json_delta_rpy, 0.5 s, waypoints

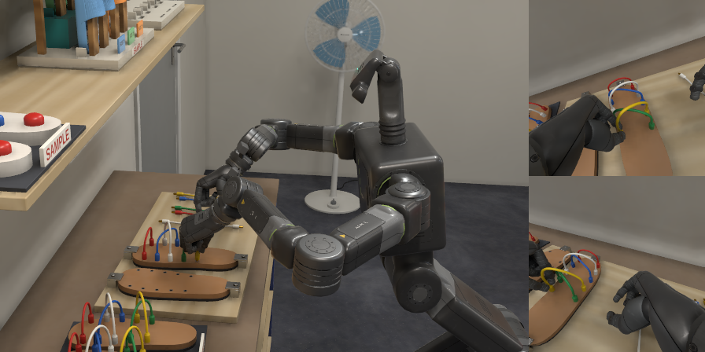R 501 -55 86, 7 47 -88, 99 -15 0, 9, tips 15 29 124, 15 64 125, 6 43 75, -10 40 66, -22 39 59. L 526 111 74, 0 -35 -94, -100 1 0, 0, tips 15 -37 125, 16 -55 126, 6 -44 74, -10 -40 66, -21 -39 59. Base. Camera 469 1746 911, -6 -93 -37, -100 5 3

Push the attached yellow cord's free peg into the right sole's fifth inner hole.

{"right": {"position": {"x": -0.5, "y": -0.1, "z": 0.0}, "index": {"index_x": -0.1, "index_y": 0.1, "index_z": 0.0}, "middle": {"middle_x": -0.1, "middle_y": 0.0, "middle_z": -0.5}, "ring": {"ring_x": 0.0, "ring_y": 0.1, "ring_z": 0.1}, "little": {"little_x": 0.2, "little_y": 0.5, "little_z": -0.5}}, "left": {"position": {"x": -0.6, "y": 1.8, "z": -12.4}, "rotation": {"roll": 0.0, "pitch": 0.1, "yaw": 0.0}, "thumb": {"thumb_x": 0.8, "thumb_y": -11.3, "thumb_z": -2.6}, "index": {"index_x": 2.0, "index_y": 11.3, "index_z": -2.9}, "middle": {"middle_x": 0.0, "middle_y": 0.0, "middle_z": -2.0}, "ring": {"ring_x": 0.0, "ring_y": -1.0, "ring_z": -2.0}, "little": {"little_x": 0.0, "little_y": 0.0, "little_z": -1.0}}}
